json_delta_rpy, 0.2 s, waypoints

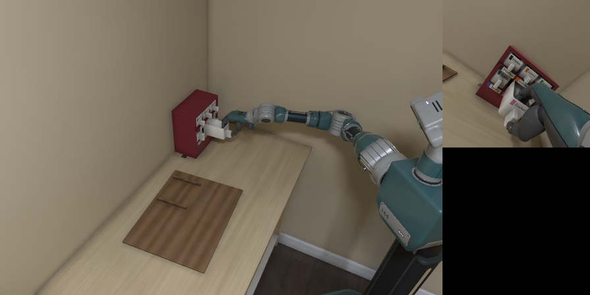R 426 -703 137, 28 -23 -93, 69 -62 36, 27, tips 14 22 124, 24 64 125, 6 64 125, -10 43 55, -22 42 50. Base. Camera 777 494 1050, -20 -75 -63, -97 24 2

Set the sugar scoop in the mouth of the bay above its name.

{"arm": {"position": {"x": 16.3, "y": -14.6, "z": -4.3}, "rotation": {"roll": -1.0, "pitch": -1.3, "yaw": 0.0}, "grip": 0.13, "thumb": {"thumb_x": 1.9, "thumb_y": 24.0, "thumb_z": -7.0}, "index": {"index_x": -1.7, "index_y": -7.8, "index_z": -2.1}, "middle": {"middle_x": -0.7, "middle_y": -13.1, "middle_z": -5.4}, "ring": {"ring_x": -0.3, "ring_y": -0.6, "ring_z": 0.1}, "little": {"little_x": 0.4, "little_y": 0.0, "little_z": -0.1}}}
